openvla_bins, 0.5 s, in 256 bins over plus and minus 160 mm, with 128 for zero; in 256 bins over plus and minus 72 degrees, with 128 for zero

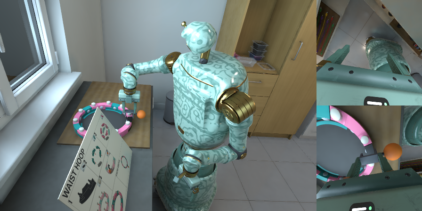R -163 29 1115, -9 84 54, 100 6 7, 50. L 132 400 955, -8 83 55, -45 -52 73, 110. Base. Camera 1533, 8 -83 -54

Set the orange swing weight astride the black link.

126 149 141 129 129 129 92 128 128 128 128 128 128 255 128 128 128
